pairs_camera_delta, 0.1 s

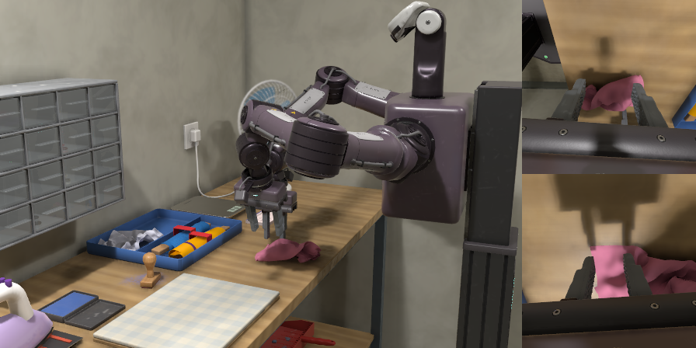R 37 163 1620, 1 97 24, 93 8 -36, 34. L 14 125 1405, 15 85 51, -87 -13 47, 55. Base. Camera 1405, -1 -97 -24

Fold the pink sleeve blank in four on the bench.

R: position x=+0 y=+2 z=-1 rotation rx=+0.5 ry=+0.0 rz=-0.1 | L: position x=-1 y=+0 z=-3 rotation rx=+0.4 ry=-2.0 rz=-2.2 | base forward=+0 left=+0 turn_left=+0.0
